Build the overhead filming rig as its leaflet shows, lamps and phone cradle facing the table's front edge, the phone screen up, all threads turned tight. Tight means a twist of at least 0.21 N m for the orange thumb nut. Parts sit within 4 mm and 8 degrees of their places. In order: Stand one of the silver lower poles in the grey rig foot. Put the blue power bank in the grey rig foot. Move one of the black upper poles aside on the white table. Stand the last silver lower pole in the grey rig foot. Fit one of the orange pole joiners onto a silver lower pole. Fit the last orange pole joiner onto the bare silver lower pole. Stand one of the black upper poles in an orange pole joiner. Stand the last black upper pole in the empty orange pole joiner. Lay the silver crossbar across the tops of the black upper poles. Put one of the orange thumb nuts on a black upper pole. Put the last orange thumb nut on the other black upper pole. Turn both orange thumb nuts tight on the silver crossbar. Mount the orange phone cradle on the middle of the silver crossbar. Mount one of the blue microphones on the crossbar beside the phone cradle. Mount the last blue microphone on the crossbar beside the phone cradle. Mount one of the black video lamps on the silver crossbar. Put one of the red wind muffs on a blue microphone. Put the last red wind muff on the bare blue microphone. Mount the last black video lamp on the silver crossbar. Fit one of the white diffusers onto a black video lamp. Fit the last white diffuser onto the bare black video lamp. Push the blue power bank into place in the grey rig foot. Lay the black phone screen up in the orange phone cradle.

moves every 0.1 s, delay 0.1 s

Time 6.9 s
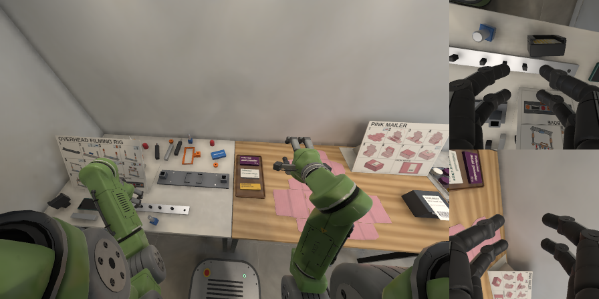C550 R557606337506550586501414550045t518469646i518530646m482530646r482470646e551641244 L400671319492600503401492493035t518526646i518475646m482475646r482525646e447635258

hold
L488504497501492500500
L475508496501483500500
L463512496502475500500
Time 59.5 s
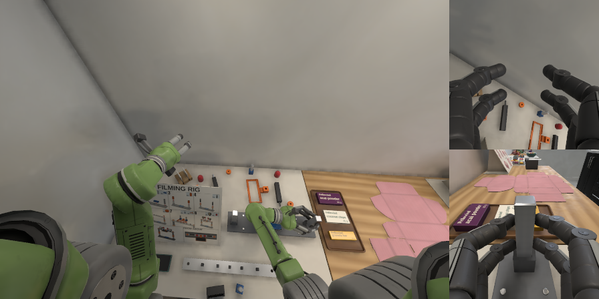C550 R595684303598521492493496400020t519483647i518519647m482518647r482482646e551633244 L459607344506550586582449524044t519530646i518470647m482469646r482531646e452631237

Rt500494500i500505500m500505500r500495500
R500500499t500493500i500507500m500507499r500493500
Ri500505500m500505500r500495500
Ri500501500
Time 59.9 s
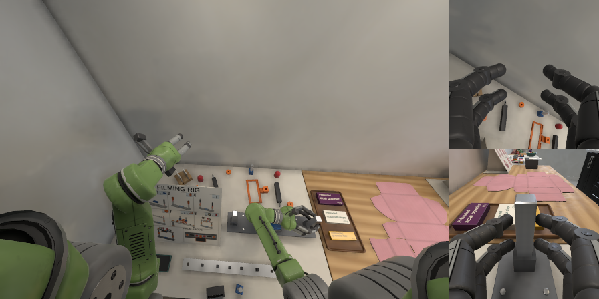C550 R595685303597521492493496400031t519477647i518524647m482523646r482477646e551633243 L459607344505550586583449524044t519530646i518470647m482469646r482531646e451631237

R499499500 L500500500500499499500t500503500i500497500m500497500r500503500
R495493500i500499500 L500500500498496493500t500509500i500491500m500492500r500508500
R489486500 L500499500497492486500t500510500i500490500m500491500r500509500
R484479501 L500499499495488479500
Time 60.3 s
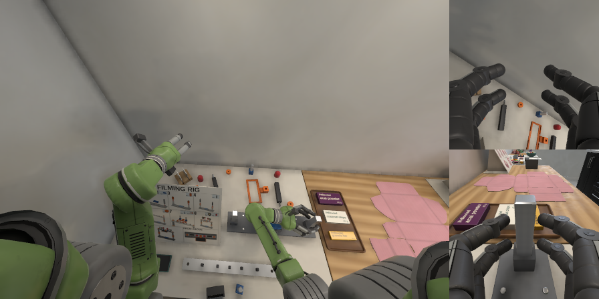C550 R594684303597521492493496400033t519476647i518525647m482524646r482476646e551633243 L459607344505551586580446527049t519533647i518467647m482467646r482533646e451631238

R481473502499500501500t500497500i500503500m500503500r500497500 L500499499493485474500
R483466503498500504500t500494500i500506500m500506500r500494500 L499499500493483472500
R487460505497499508500 L500499500493483472500
R493454507496498513500e504481490 L500500499492483472500
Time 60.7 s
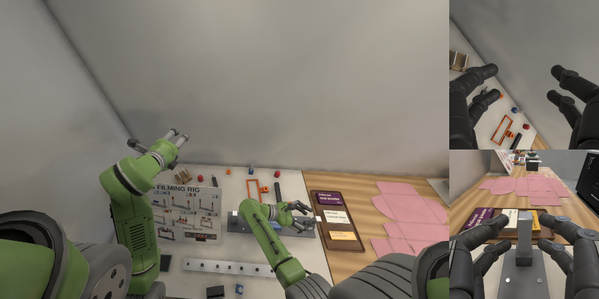C550 R586670304596526493495494400040t519472647i518528647m482528647r482472646e552625241 L459607344507557582542424549064t519540646i518460647m482460646r482540646e452630244

R497451508495498517500e503487489 L500499499492482472500
R497453509495497518500e501492493 L500499499492481473500
R496457511496495517500e499494499 L499499500492481473500
R495463513498493517500e498497502 L499499500491481473500
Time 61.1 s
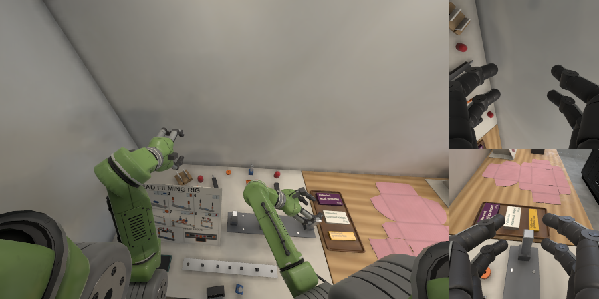C550 R583652308587549495502487401045t519470647i518530647m482530647r482470646e553621238 L459608344510563577494423563064t519540646i518460647m482460646r482540646e452630250

R494468514499492517500e497499505 L500499500491480474500
R493472515501490516500e497502508 L500500500491479475500e500497508
R492474515502489515500 L500499500491479475500e499497514
R491476515503489514500 L500499499490479475500
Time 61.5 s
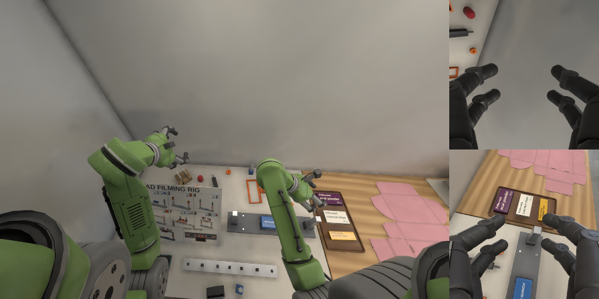C550 R580638315572569507519490402045t519470647i518530647m482530647r482470646e552620241 L459607344513568572447444563064t519540646i518460647m482460646r482540646e452627255

R490476516505488513500 L500499499490479476500
R490476517507487512500 L500499500490478476500
R489477516508487511500 L500499500490478477500
R489477515509487510500 L499499499490477477500
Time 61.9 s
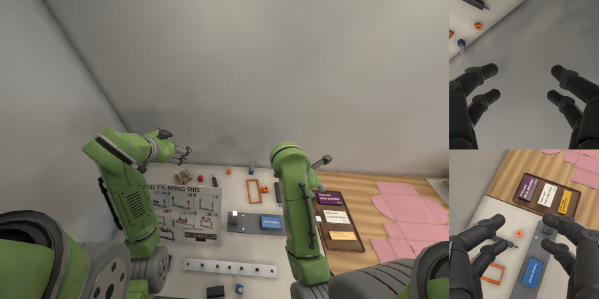C550 R576629322557579522535500406045t519470647i518530647m482530647r482470646e551619243 L459607344516573567417474549064t519540646i518460647m482460646r482540646e452626260

R489477515510486508500 L499500499490477478500e499492504
R489477514511486507500 L500499499491481481500
R488478512512486506500e500503503 L500499499493485484500e499493502
R489480511513487505500 L500499499495489489500
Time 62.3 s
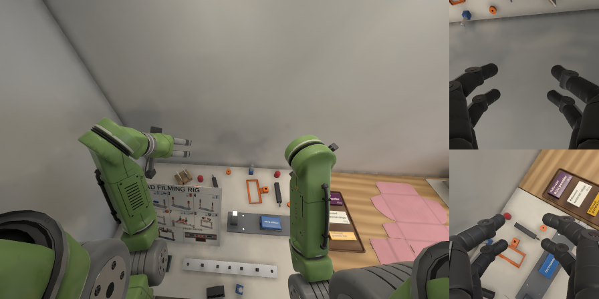C550 R570620330540581543552519417045t519470647i518530647m482530647r482470646e551621246 L459607344519577561402509520064t519540646i518460647m482460646r482540646e451623263

R489482509513487504500 L500500499497493493500
R489484507514487503500 L500499499499497497500
R488488505515487502500
R488491503515488502500
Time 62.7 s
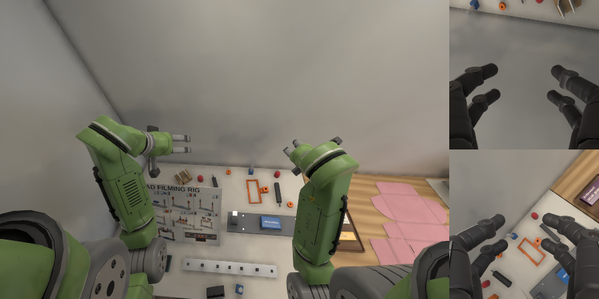C550 R564611335522570567567539437045t519470647i518530647m482530647r482470646e551629245 L459607344521577560403521508064t519540646i518460647m482460646r482540646e451622263

R489493501515489501500
R491495500513490500500
R492496500511492500500
R494497500508494501500
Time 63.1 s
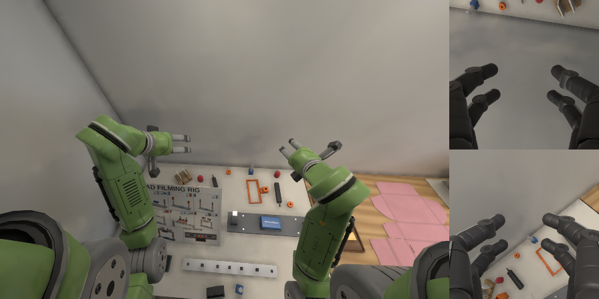C550 R559608337510555583575550457045t519470647i518530647m482530647r482470646e551637239 L459607344521577560402521508064t519540646i518460647m482460646r482540646e451622263

R497498500505496500500
R498499500
hold
hold
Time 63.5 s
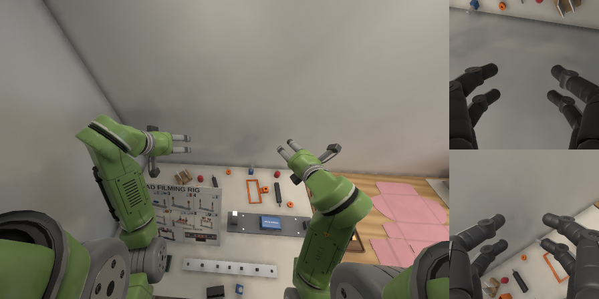C550 R558607337506550587577553464045t519470647i518530647m482530647r482470646e550638238 L459607344521577560402521508064t519540646i518460647m482460646r482540646e451622263

hold
R500497499 L500497499
R500491499e500491500 L500491499e500490500
R500483499e500483500 L500483499e500482500
R500477498e500479501 L500477499e500477501
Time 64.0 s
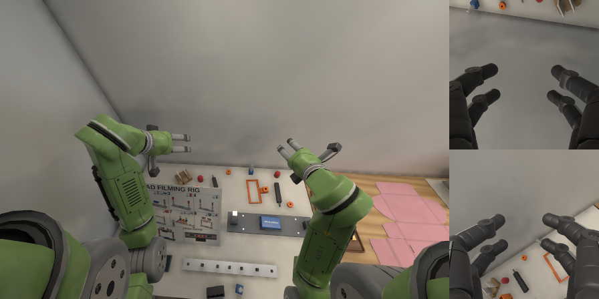C550 R558606337506550586577553464045t519470647i518530647m482530647r482470646e551638238 L459607344521577560402521508064t519540646i518460647m482460646r482540646e451622263

R500476498e500478502 L500476499e500477501
R500479499e500479499 L500479499e500479500
R500486499e500484496 L500487499e500486499
Re500492496
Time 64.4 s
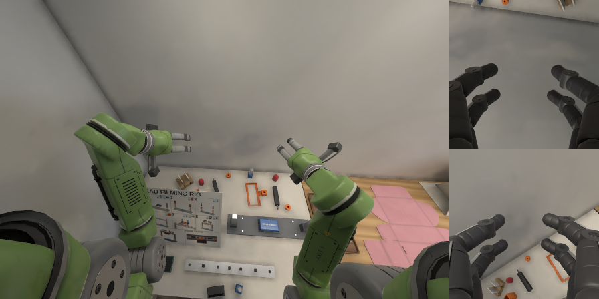C550 R558606337506550586577553464045t519470647i518530647m482530647r482470646e550637238 L459607344521577560402521508064t519540646i518460647m482460646r482540646e451621263

R500499499 L500499499
hold
L500499499
hold
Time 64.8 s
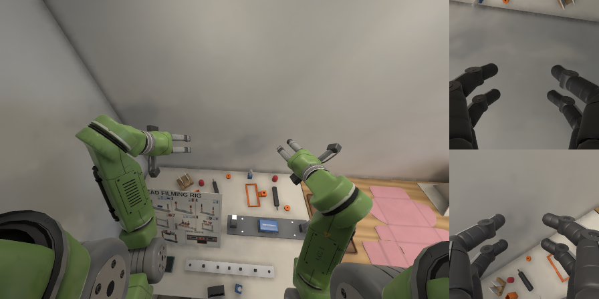C550 R558607337506550586577553464045t519470647i518530647m482530647r482470646e550638238 L459607344521577560402521508064t519540646i518460647m482460646r482540646e451622263

B500500499
B500499492
B499498482
B497496471
